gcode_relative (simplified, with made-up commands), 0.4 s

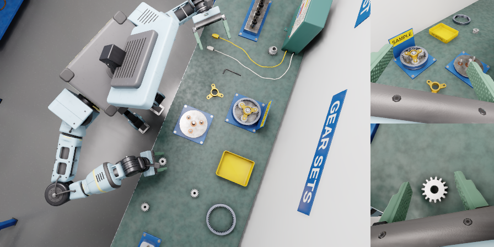R 462 -188 902, 37 45 -81, 77 -63 0, 64. L 344 339 1182, 82 -47 -32, -54 -82 -20, 110. Base. Camera 573 -127 2103, -12 13 -98, 78 63 -1

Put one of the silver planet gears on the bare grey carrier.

T1 G91 G1 X-0.5 Y-0.1 Z-20.8
